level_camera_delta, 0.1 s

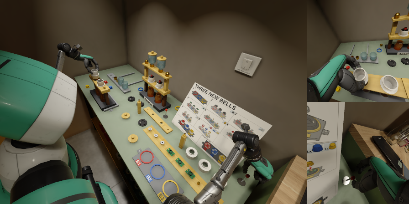R 446 590 271, 0 100 -1, 92 0 -40, 28, tips 15 25 124, 24 69 125, 6 68 126, -10 40 66, -21 39 60. L -402 458 909, 34 93 -15, -40 0 -92, 37, tips 16 -18 124, 24 -71 125, 6 -70 125, -10 -43 56, -22 -42 51. Base. Camera 1443, 3 62 78, 100 -4 0

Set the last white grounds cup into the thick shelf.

R500500500500500500499t500500500i501499501m500500500r500500500l500500500 L500502499500500499485t500488498i500503499m501508498r500500500l500500500 B500500500
